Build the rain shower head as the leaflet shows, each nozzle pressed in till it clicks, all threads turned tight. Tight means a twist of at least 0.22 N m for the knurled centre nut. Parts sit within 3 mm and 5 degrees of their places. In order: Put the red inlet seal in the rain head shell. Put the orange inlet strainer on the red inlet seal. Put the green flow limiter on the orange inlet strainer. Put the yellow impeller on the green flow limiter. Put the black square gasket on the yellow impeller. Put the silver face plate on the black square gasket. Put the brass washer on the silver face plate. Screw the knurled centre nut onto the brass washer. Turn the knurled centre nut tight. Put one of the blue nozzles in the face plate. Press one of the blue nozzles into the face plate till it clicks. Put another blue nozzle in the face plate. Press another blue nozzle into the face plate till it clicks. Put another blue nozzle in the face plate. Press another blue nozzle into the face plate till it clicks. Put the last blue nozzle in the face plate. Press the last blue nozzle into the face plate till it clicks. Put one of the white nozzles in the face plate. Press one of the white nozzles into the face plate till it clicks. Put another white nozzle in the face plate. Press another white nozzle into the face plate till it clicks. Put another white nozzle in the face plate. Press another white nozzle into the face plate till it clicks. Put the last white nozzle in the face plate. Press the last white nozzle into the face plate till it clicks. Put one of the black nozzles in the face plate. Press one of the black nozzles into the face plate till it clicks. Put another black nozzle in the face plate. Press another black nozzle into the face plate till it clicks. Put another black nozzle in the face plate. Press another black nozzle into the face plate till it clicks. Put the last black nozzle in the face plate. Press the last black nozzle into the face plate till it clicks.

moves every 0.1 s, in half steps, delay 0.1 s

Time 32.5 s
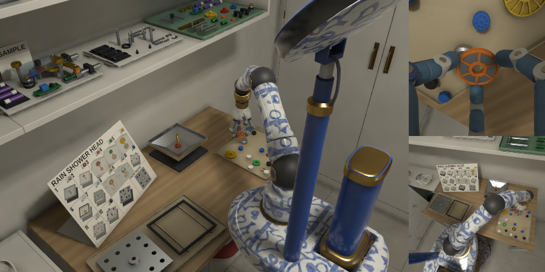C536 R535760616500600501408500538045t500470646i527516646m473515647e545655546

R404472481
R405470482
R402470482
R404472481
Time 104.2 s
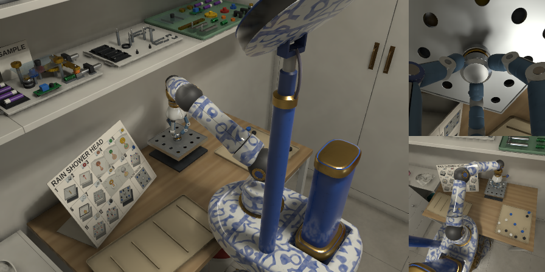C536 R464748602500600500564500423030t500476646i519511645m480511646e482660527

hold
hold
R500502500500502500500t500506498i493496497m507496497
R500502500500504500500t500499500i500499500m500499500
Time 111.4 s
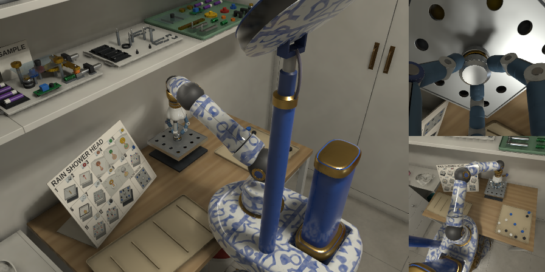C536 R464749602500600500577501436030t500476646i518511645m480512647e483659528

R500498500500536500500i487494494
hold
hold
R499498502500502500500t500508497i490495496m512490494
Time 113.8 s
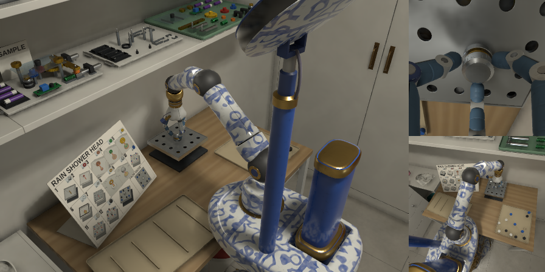C536 R464749602500600500447500585039t500472646i524514647m476514647e498652537

R500498500500396500500
R501498498500394500500
R501500498500396500500
R500500500500396500500
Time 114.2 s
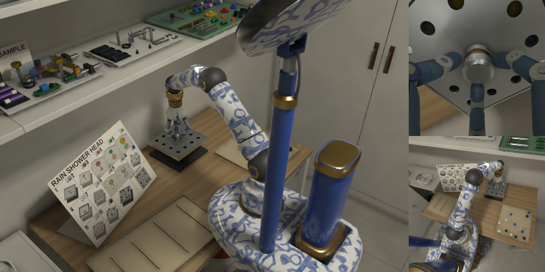C536 R464749602500600500402500522039t500472646i524514647m476514647e503651540

R500500500500396500500
R500500500500396500500
R501500498500396500500
R500500500500394500500
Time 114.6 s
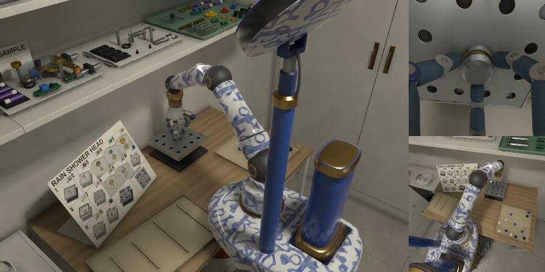C536 R464749602500600500416500446039t500472646i524514647m476514647e507651543

R500500500500396500500
R500498500500398500500
R501498498500396500500
R501500498502396501500
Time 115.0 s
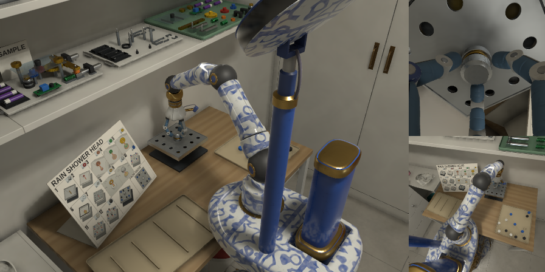C536 R464749602500600500479500402040t500472646i524514647m476514647e512652547

R500500500502398501500e515502509
R500500500500416500500
R500500500500438500500t500502500i497499500m503497499
Rt500504500i496498500m505496499
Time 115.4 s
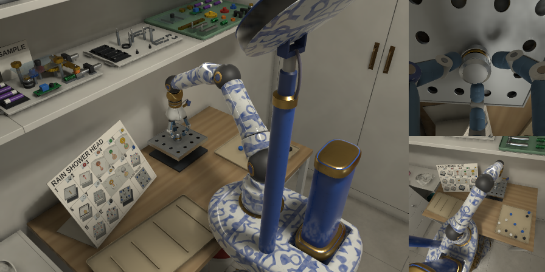C536 R464749602500600500546500411039t500472646i524514647m476514647e516653549

R500498500500500500500t500504500i496497500
R500500500500528500500t500499500i496497500m501500500
R500500500500554500500t500503499i497498499m504498499
R500500500500580500500t500508497i491496496m510493496
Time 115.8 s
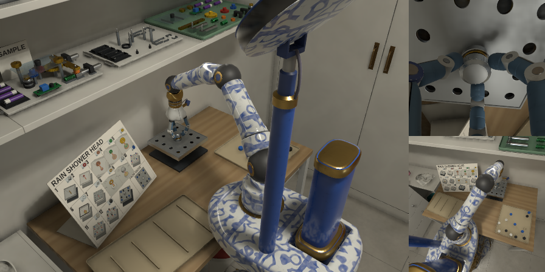C536 R464749602500600500540500408034t500473647i520511647m479514647e516653549

R500500500500598500500t500513495i486493492m515490492
R500500500500608500500t500513495i485492492m516488491
R502498501500610500500
R500498503500610500500
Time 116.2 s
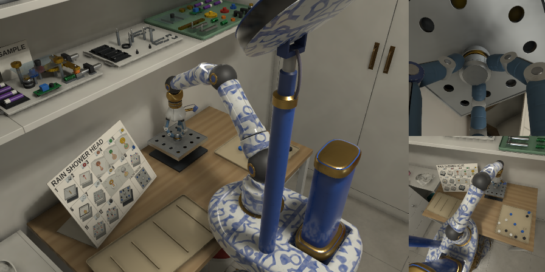C536 R464749602500600500467500406030t500476646i518510645m481514646e512651546

R500498503498608499500i486493493m514487492
R503498502498608499500
R503498502500610500500
R503498502500610500500
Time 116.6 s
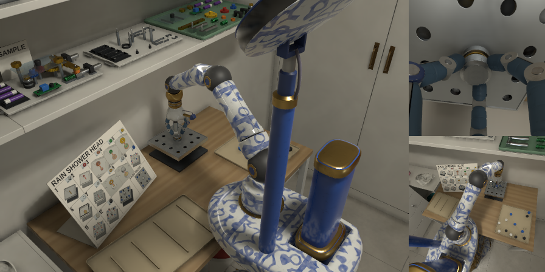C536 R463749602500600500408500460030t500476646i519510646m481515646e507651543

R503498502498610499500
R503498502498610499500
R504498501501610498500
R506498502501608498500i484493493m513486492
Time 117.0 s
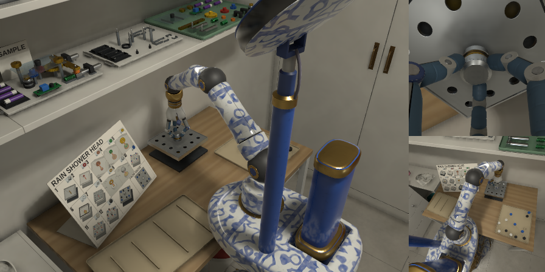C536 R463749602500600500409500540030t500476646i519510646m482515646e502651540

R506498502498610499500
R504498501498608499500
R504498501500612500500
R506498499500612500500
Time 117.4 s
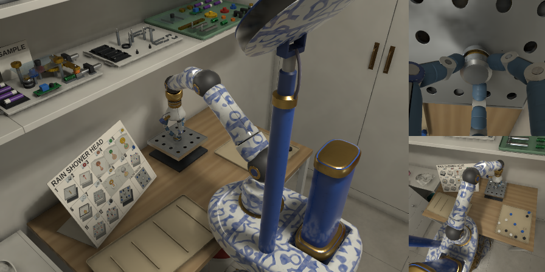C536 R463749602500600500468500595030t500476646i519510646m482514646e498652537

R506500499500608500500
R506500499498608499500e473510482
R504498498498610499500i483494492m512486493
R504498498500610500500
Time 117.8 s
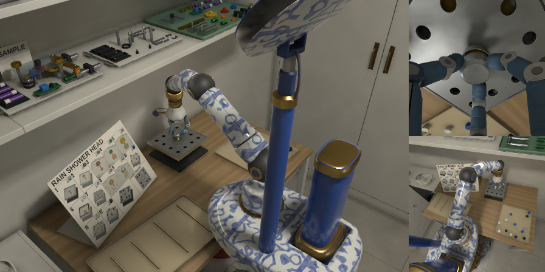C536 R463749602499600500548501588030t500476646i519510646m482514646e493654534

R504500498500610500500
R504500498498610499500
R502500497498608499500
R502500497500610500500i485495493
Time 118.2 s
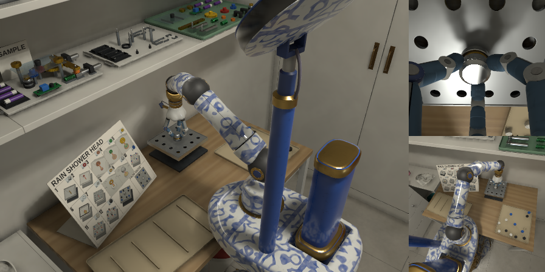C536 R464749603499600500597501523030t500475646i518510646m481513646e488656531

R501498498500608500500
R501500498498610499500
R498500499500606500500
R498498499500588500500
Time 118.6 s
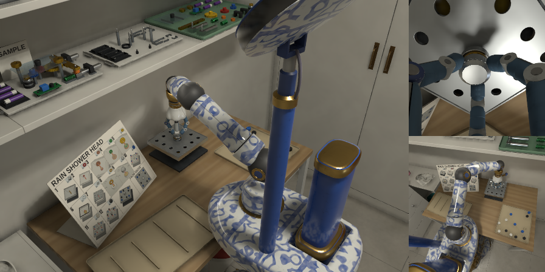C536 R464750602500600500583500445030t500475646i518510646m480513646e484659528

R500498500500566500500
R499500502500536500500
Ri487493493m515487492
hold
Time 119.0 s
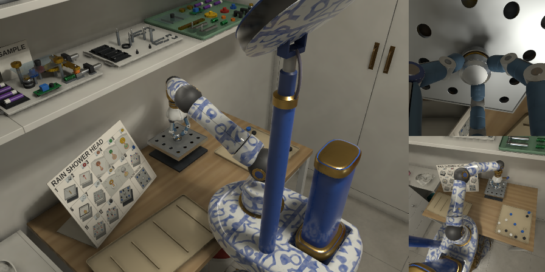C536 R464750602500600500554500416030t500476646i518511646m480513646e481661527

R499498502501500498500
hold
hold
R500500500500500500500
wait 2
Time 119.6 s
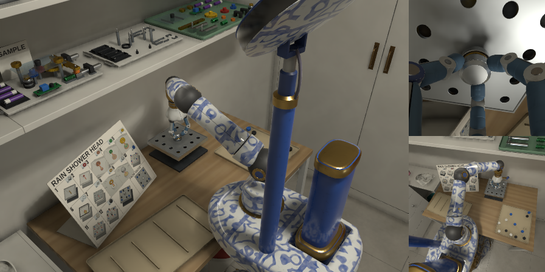C536 R464750602500600500553500416030t500476646i518511646m480513646e481661527

hold
R499498502500502500500t500511496i489494495m513489494
Rt500504498i495498498m506495498
R499500502500494500500t500499500i500501500m499500500
R500500500500480500500i501500500m499500500
